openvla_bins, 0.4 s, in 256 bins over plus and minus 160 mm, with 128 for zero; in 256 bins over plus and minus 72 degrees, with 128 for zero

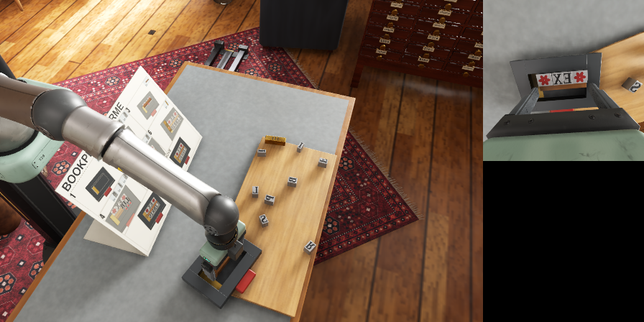R -39 237 913, 2 59 81, 59 -66 46, 100. Base. Camera 927, -3 -59 -80

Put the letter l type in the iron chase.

145 82 144 128 118 115 153 128 128 128
